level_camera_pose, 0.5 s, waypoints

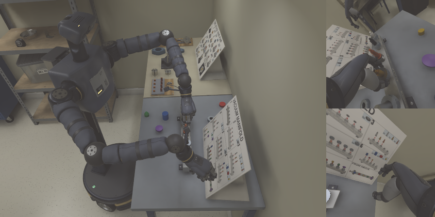R 101 910 527, 0 100 0, 95 0 -33, 58, tips 15 11 124, 24 83 125, 6 84 125, -10 40 66, -21 39 60. L 58 975 906, 0 100 0, -11 0 99, 39, tips 21 -19 125, 24 -73 125, 4 -72 126, -10 -43 56, -22 -42 51. Base. Camera 1062, -5 69 72, 100 7 0
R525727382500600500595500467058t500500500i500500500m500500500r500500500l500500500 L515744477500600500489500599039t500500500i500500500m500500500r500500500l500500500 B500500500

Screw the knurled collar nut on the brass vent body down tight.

Rr500500499 L514744477500600499490501600047t496503500i500496500m501494500r500503505l501503504
